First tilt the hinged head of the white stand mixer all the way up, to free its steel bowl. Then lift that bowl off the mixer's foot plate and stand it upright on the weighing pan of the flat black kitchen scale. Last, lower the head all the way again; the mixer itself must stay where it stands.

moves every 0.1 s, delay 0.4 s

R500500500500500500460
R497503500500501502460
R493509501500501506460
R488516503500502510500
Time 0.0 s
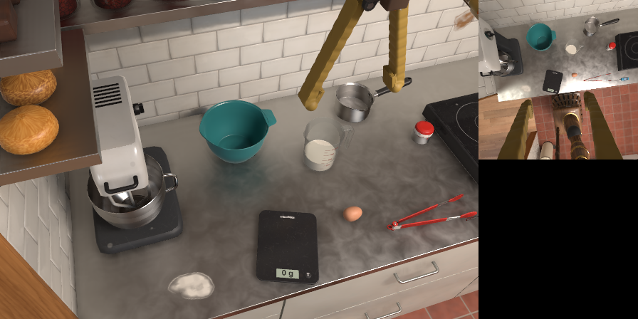C552 R547626390500600500596500530140

R483524504500504515500
R478528504500505518460
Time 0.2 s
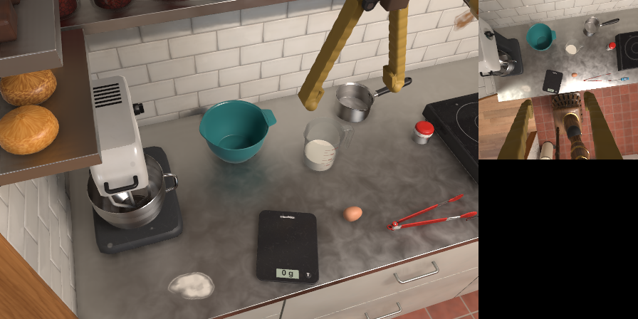C552 R547627390500600500596500529140

R475529504500505519460
R473529503500505519460
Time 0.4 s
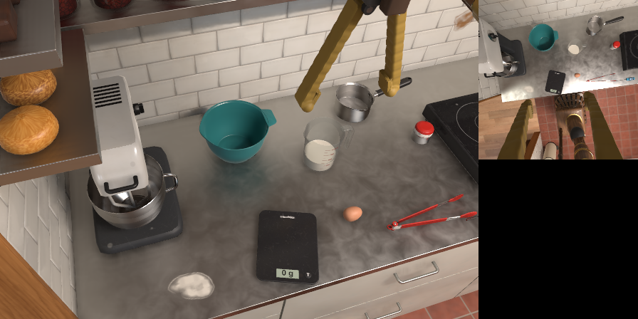C552 R544631390492600500596508528138

R471530503500505520460
R468530502500505520460
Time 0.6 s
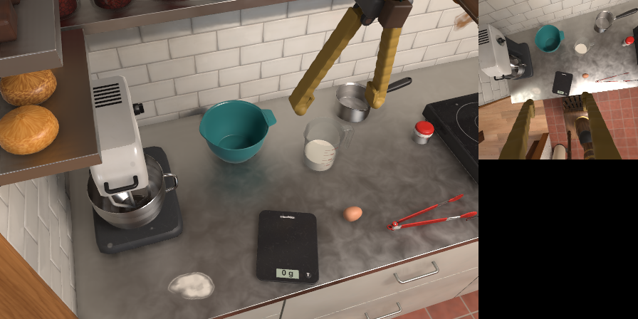C552 R539637391479598499595520524122

R467530502500505519460
R465529501501505519460
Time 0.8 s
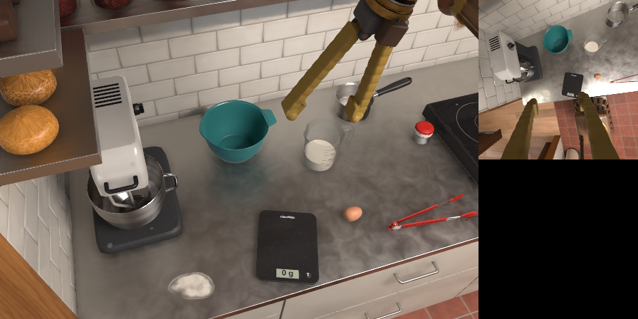C552 R535642392470595500593530521109

R463529501501506520460
R462529500500506520460
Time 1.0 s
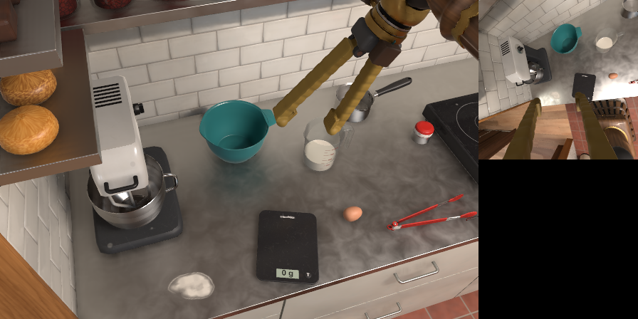C552 R526650393453588500587546517086

R460530499500505520468
R457530499500505520500
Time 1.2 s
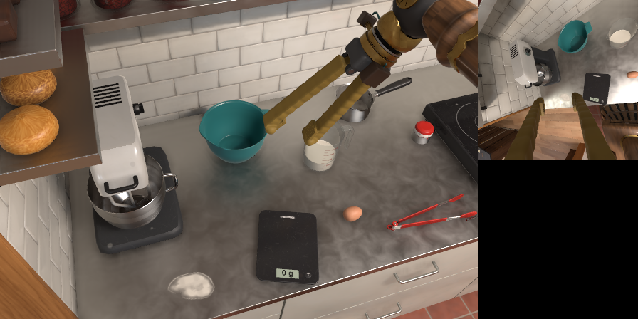C552 R519657393442581502580558514068

R456529498500505519500
R455529497500505519500
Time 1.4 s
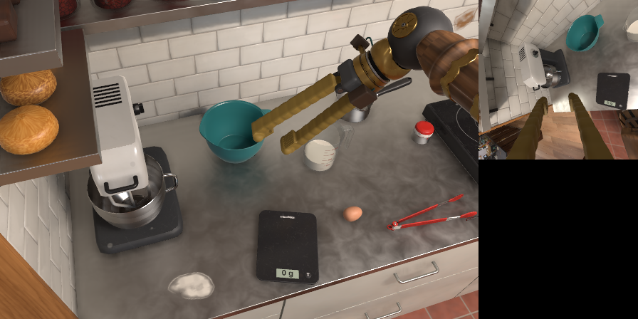C552 R510663393431572504572569510050

R454529497500506519500
R453528497500505519500
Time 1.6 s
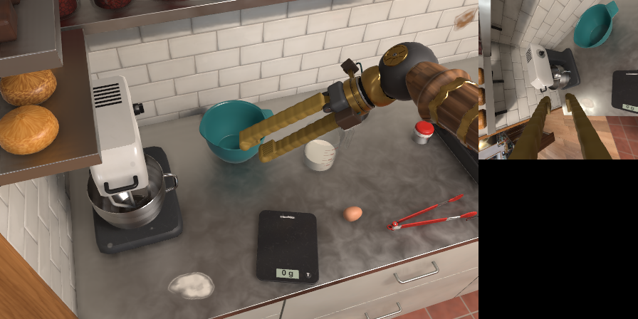C552 R503668393423564506564576509037

R454527497500505518500
R454526496499505517500
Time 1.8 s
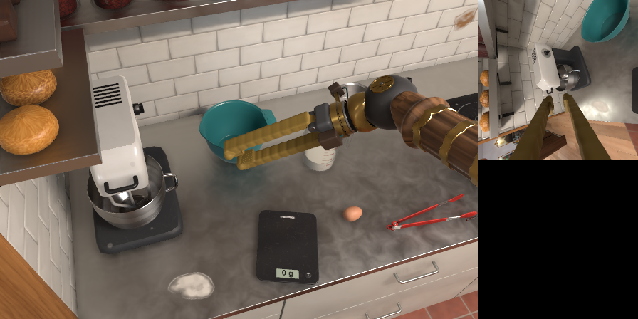C552 R491676392414550509551586506027

R453526495499504517500
R453525495500504517500
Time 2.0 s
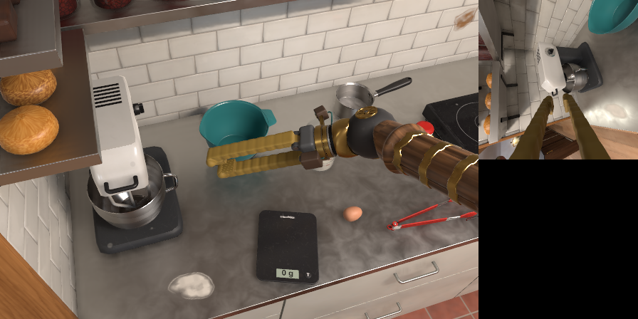C552 R483681391410541512542591504027

R454523496500504516500
R461520496500503514500
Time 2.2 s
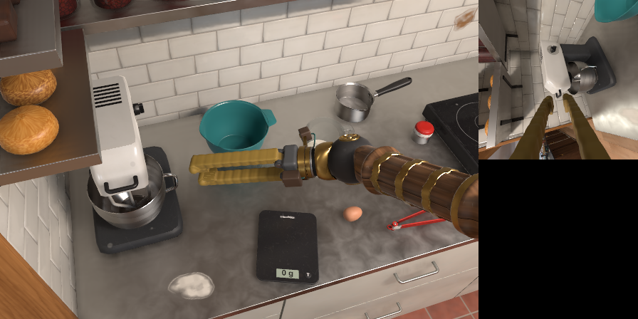C552 R473687391406529515530595502027

R472515497500502510500
R483508498500501506500
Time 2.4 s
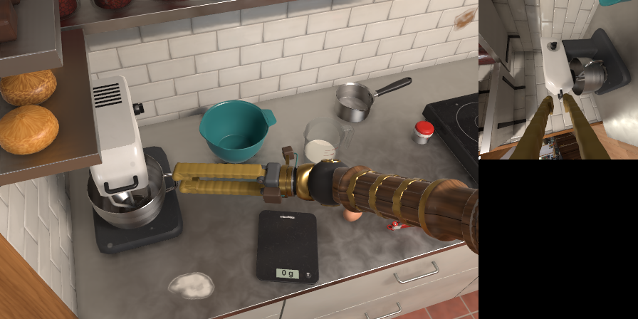C552 R463692390403518518519598501027

R493503499500500503500
hold
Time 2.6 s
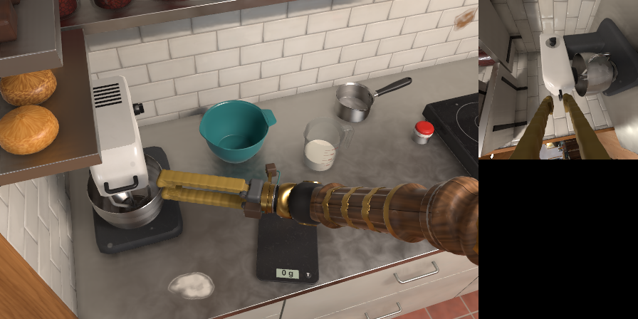C552 R453697389403508521508600500027

hold
hold
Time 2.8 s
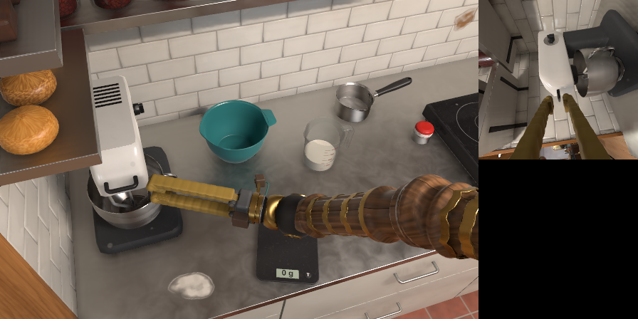C552 R448700388403502523502600500027

R491500502
R483500504
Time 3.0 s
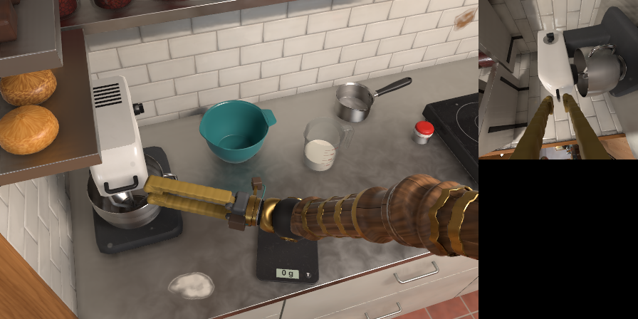C552 R447700388403500523500600500027

R478500505
R476498505
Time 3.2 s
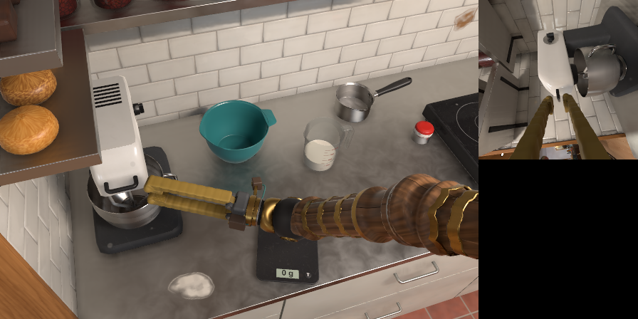C552 R447700388403500523500600500027

R479498505
R484500504
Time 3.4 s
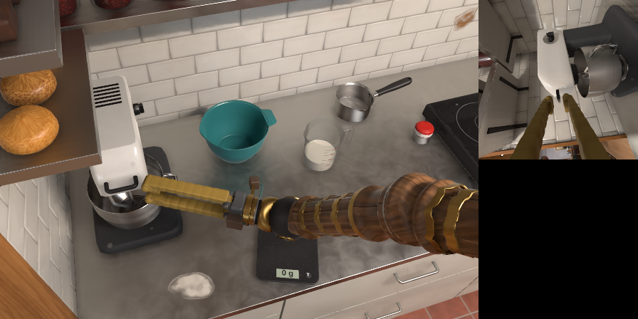C552 R445700389403500523500600500027

R491500502
hold
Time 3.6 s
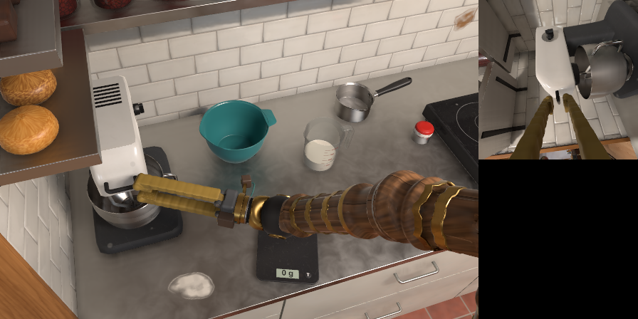C552 R438700390403500523500600500027

hold
hold
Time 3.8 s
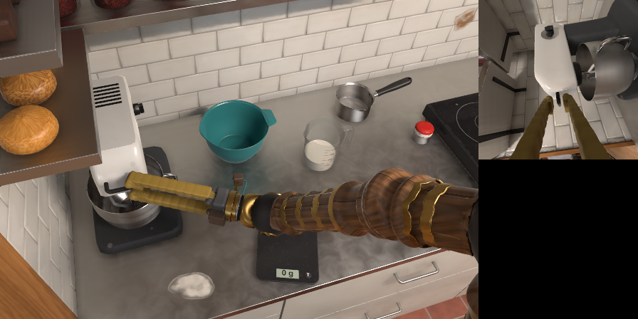C552 R435700391403500522500600500027

R500499500500500500473
hold
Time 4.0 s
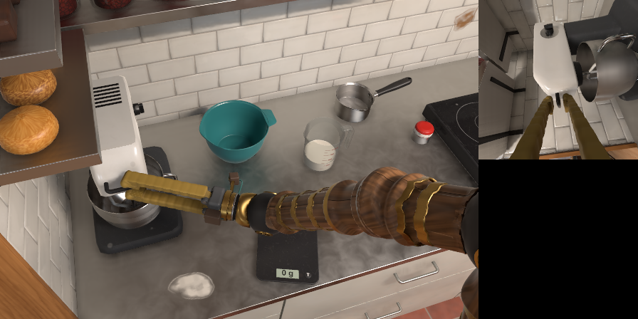C552 R434700391403500523500600500027

R500500500
hold
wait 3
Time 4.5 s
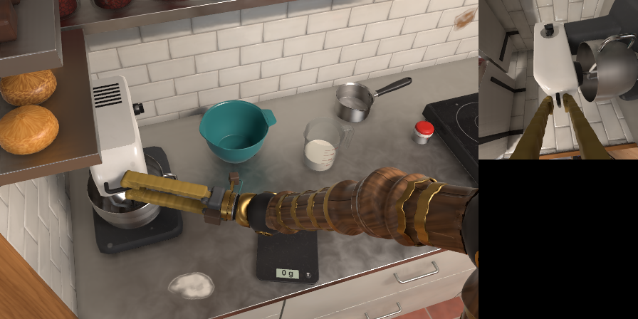C552 R434700391403500523500600500027

hold
hold
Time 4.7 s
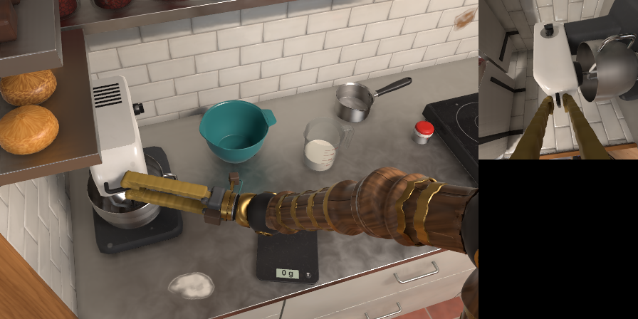C552 R434700391403500523500600500022

hold
hold
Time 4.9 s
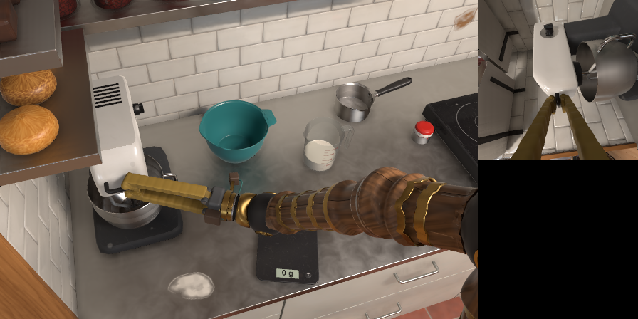C552 R434700391403500523500600500011

hold
hold
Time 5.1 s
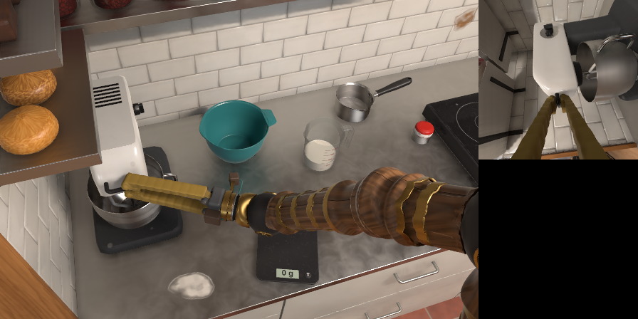C552 R434700391403500523500600500010

hold
R501497500
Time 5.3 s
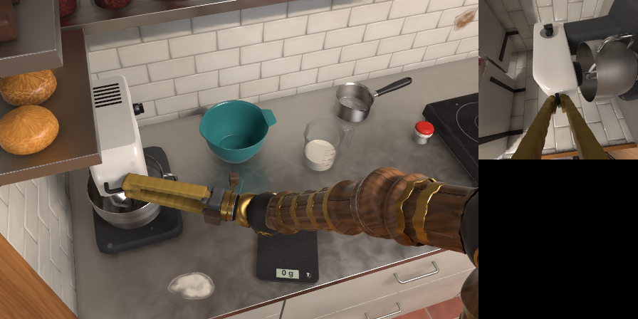C552 R434700391403500523500600500010

hold
hold
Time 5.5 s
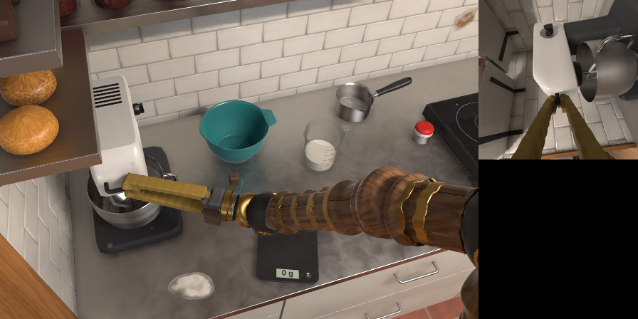C552 R434700391403500523500600500009

hold
R500491501498500500500
R500482503495500499500
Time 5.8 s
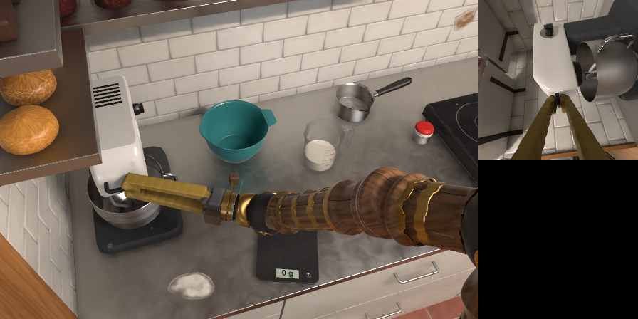C552 R434700391403501523500600499009

R499471507491500497500
R498465510488500497500
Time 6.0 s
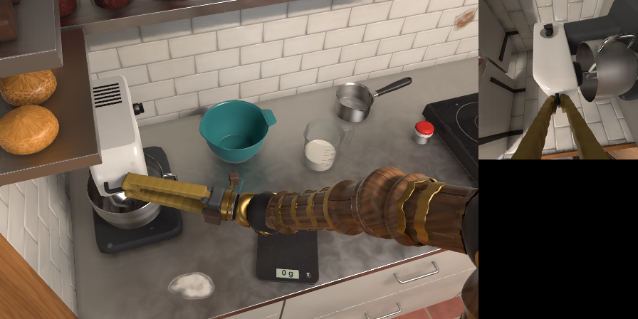C552 R434700391403501523501600499009

R496461513486500496500
R496460515485500496500
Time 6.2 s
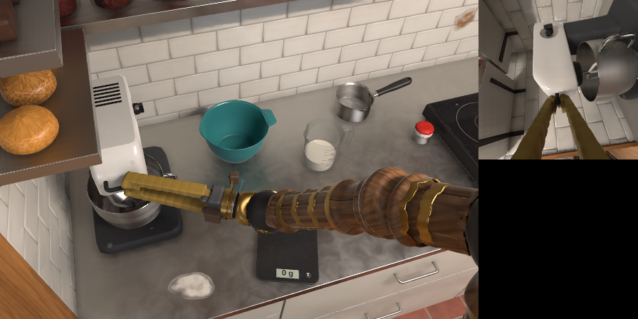C552 R434698392403502522501600497009

R495460518485501496500
R495459519486501497500
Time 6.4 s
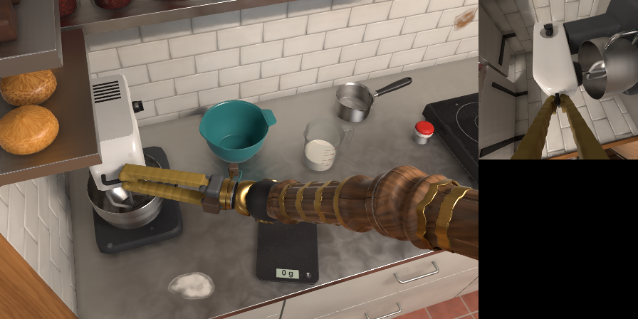C552 R433690394403508522505599487009

R494460522486501497500
R493462523485501497500
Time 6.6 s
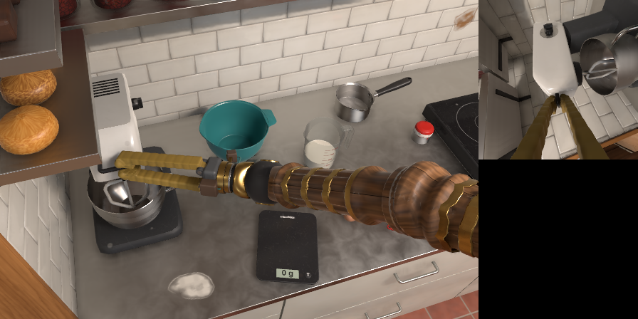C552 R432684396403512520508597478009

R493464525485501497500
R493466526485500498500
